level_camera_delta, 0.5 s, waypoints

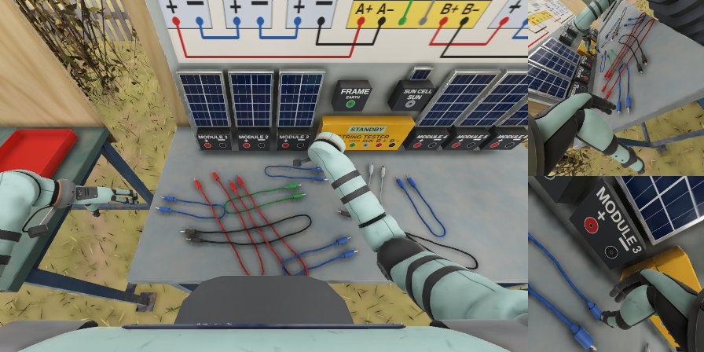R 188 582 468, 18 98 2, 12 -4 99, 26, tips 13 20 104, 18 59 105, 3 59 105. L -410 543 274, -6 99 12, -91 0 -42, 81, tips 13 10 103, 18 -89 104, 3 -90 105. Base. Head 0 54. Camera 631, 0 82 57, 100 0 0

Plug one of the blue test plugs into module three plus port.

R500540499500502498499t500500500i500500501m500500501 L500500500500500500500t500500500i500500500m500500500 B500500500
